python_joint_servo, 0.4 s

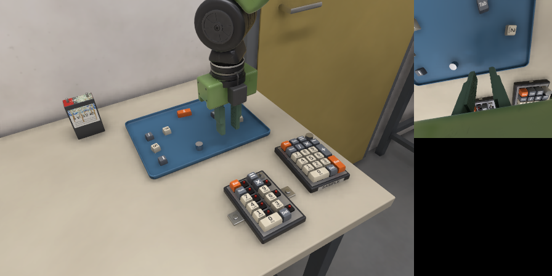R joints 5 33 112 0 35 39, 772 -59 42, -1 0 -100, -70 -71 0, 26. Torso joints 551. Base. Camera 655 434 452, 24 -72 -65, -96 -28 -5
arm.servo_j([0.084, 0.575, 1.957, 0.005, 0.617, 0.687])
arm.gripper.move(0.026)
torso.move(0.551)
base.move(0.000, 0.000, 0.000)

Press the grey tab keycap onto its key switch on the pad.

arm.servo_j([0.176, 0.634, 1.838, 0.003, 0.671, 0.581])
